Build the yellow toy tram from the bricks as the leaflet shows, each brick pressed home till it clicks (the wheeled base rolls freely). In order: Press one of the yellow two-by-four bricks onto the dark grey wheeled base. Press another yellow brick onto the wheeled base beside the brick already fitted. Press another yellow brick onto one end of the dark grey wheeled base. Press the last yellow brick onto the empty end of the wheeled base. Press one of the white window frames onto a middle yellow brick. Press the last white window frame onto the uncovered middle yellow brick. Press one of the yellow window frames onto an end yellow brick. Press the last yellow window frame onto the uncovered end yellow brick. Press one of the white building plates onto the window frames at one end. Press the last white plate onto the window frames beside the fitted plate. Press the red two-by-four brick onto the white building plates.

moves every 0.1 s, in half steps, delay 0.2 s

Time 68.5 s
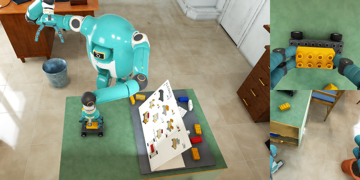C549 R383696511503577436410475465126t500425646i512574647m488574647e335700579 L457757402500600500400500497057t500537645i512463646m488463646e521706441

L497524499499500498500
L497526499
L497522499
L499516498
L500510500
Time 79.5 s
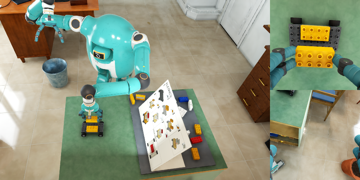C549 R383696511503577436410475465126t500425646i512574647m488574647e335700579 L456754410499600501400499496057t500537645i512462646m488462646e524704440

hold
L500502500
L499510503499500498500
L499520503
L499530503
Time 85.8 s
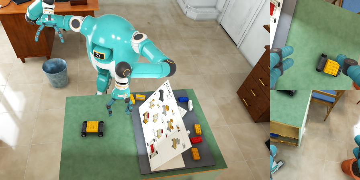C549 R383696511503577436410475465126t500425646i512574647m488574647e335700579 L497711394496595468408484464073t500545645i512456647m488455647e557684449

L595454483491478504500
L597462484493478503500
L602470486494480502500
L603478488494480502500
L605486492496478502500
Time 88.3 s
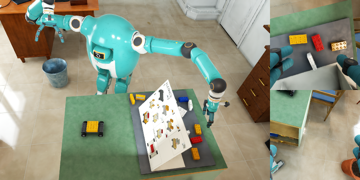C549 R383696511503577436410475465126t500425646i512574647m488574647e335700579 L617733403507599488486489402073t500545645i512455647m488455646e591677482

L508588529512492508500
L505572522506494504500
L502552514
L500526506
L501508502
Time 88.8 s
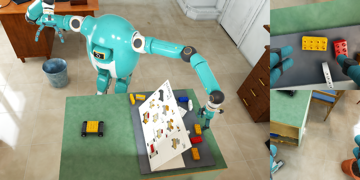C549 R383696511503577436410475465126t500425646i512574647m488574647e335700579 L619756411500600500496500400073t500545645i512455647m488455646e592683480

hold
hold
L500518500
L502538499
L503554501
L502556499
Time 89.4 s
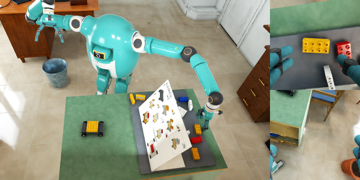C549 R383696511503577436410475465126t500425646i512574647m488574647e335700579 L619759412500600499496499400073t500545645i512455647m488455646e592684480

L500546500
L500528500e496508491
L500512500
hold
hold
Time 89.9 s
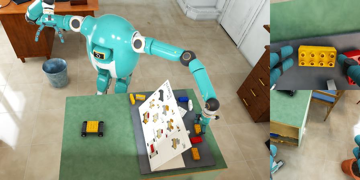C549 R383696511503577436410475465126t500425646i512574647m488574647e335700579 L619772412500600500496500400073t500545645i512455647m488455646e591689477

hold
Lt500495500i500504500m500504500
L498500501t500493500i500506500m500506500
Lt500492500i500506500m500506500
Lt500498500i500503500m500503500
Lt500499500i500505500m500505500
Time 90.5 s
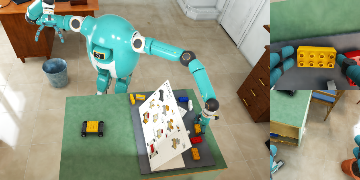C549 R383696511503577436410475465126t500425646i512574647m488574647e335700579 L619772412500600500496500400067t500542645i512458647m488458646e591689477

Lt500493500
Lt500481496i500513498m500513498
Lt500470492i500521496m500521496
Lt500470491i500523495m500523495
Lt500469491i500525495m500525495
hold
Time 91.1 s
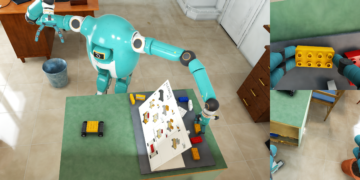C549 R383696511503577436410475465126t500425646i512574647m488574647e335700579 L619772412500600500496500400058t500536645i512462647m488462646e591689477

Lt500470491i500525494
L500498500
L500484500
L500466500
L500448500
L500440500
L501448502
L500462500
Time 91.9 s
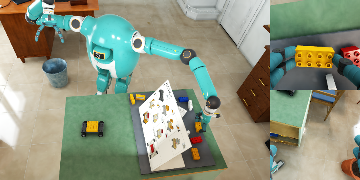C549 R383696511503577436410475465126t500425646i512574647m488574647e335700579 L619765412500600499496499400057t500536645i512462647m488462647e591686479

L500480500
hold
hold
hold
L497490477500502500500
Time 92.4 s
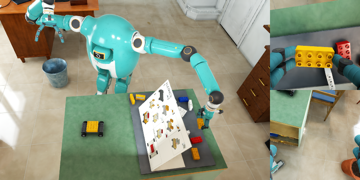C549 R383696511503577436410475465126t500425646i512574647m488574647e335700579 L619756412500600500496500400057t500536645i512462647m488462647e592683480

L495474457499508498500
L491444452493520492500
L487414458486532486500
L486398465482538483500
L486396465482540482500
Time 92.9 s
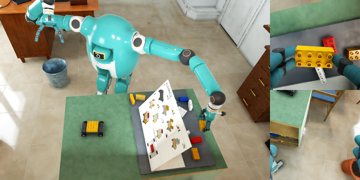C549 R383696510503577436410475465126t500425646i512574647m488574647e335700579 L618747403503600496485496401057t500536645i512462647m488462647e589685476

L487398462484540481500
L483400459487540479500
L473404461489542479500
L460406465489544479500
L444414469492548480500
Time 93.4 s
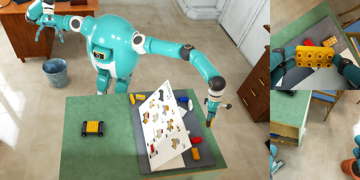C549 R383696511503577436410475465126t500425646i512574647m488574647e335700579 L614719392516596477448489416057t500536645i512462647m488462647e589679477

L429426473494550479500
L415440476496552480500e491488493
L404456483500550483500e490490491
L396470488501548487500e489494489
L391486492502546488500
